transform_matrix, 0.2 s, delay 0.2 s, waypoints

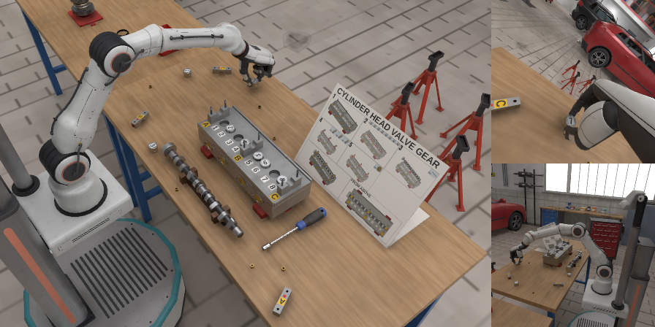R 820 -6 43, 0 0 -100, 100 -9 0, 11, tips 21 44 176, 24 90 177, 9 62 97, -13 57 86, -30 57 77. Base. Camera -123 -1041 1178, 43 49 -76, 75 -66 0
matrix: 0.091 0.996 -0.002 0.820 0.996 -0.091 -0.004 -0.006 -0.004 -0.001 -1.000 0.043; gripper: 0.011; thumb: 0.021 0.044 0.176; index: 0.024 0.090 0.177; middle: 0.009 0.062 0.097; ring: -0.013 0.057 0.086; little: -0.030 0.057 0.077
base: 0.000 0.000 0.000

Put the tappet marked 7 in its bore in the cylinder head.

matrix: 0.090 0.996 -0.005 0.791 0.996 -0.090 -0.013 -0.077 -0.013 -0.003 -1.000 0.083; gripper: 0.000; thumb: 0.026 0.075 0.165; index: 0.027 0.060 0.166; middle: 0.009 0.063 0.090; ring: -0.015 0.059 0.080; little: -0.030 0.059 0.073
